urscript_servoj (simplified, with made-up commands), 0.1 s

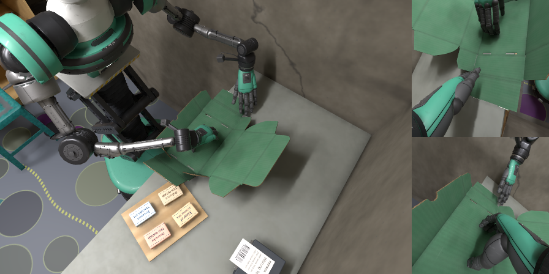R joints 39 17 -48 83 64 -70 -47, 453 34 817, -1 2 -100, 5 100 1, 75, tips 15 2 125, 21 93 126, 4 93 126, -12 94 122, -28 95 107. L joints 15 34 -3 100 45 -92 -33, 438 319 840, -25 23 -94, -69 64 34, 28, tips 56 -104 74, 26 -141 100, 5 -154 102, -18 -145 97, -39 -120 88. Torso joints 298. Base. Camera 754 -345 1755, -28 38 -88, 80 61 1
right: servoj([0.6881, 0.2939, -0.8448, 1.4525, 1.1125, -1.2203, -0.8273])
right: rq_move(54)
right: set_thumb([0.015, 0.002, 0.125])
right: set_index([0.021, 0.093, 0.126])
right: set_middle([0.004, 0.093, 0.126])
right: set_ring([-0.012, 0.094, 0.122])
right: set_little([-0.028, 0.095, 0.107])
left: servoj([0.2572, 0.5922, -0.0561, 1.7439, 0.7906, -1.6139, -0.5672])
left: rq_move(180)
left: set_thumb([0.056, -0.104, 0.074])
left: set_index([0.026, -0.141, 0.100])
left: set_middle([0.005, -0.154, 0.102])
left: set_ring([-0.018, -0.145, 0.097])
left: set_little([-0.039, -0.120, 0.088])
set_torso([0.298])
set_base([0.000, 0.000, 0.0000])

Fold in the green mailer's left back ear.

right: servoj([0.6802, 0.2846, -0.8493, 1.4121, 1.1123, -1.1975, -0.8590])
right: rq_move(48)
right: set_thumb([0.015, 0.000, 0.125])
right: set_index([0.021, 0.094, 0.126])
left: servoj([0.3692, 0.6334, -0.0679, 1.6098, 0.9183, -1.6321, -0.8173])
left: rq_move(181)
left: set_thumb([0.055, -0.104, 0.074])
left: set_index([0.027, -0.144, 0.096])
left: set_middle([0.004, -0.153, 0.102])
left: set_little([-0.040, -0.122, 0.086])
set_base([0.000, 0.000, 0.0003])
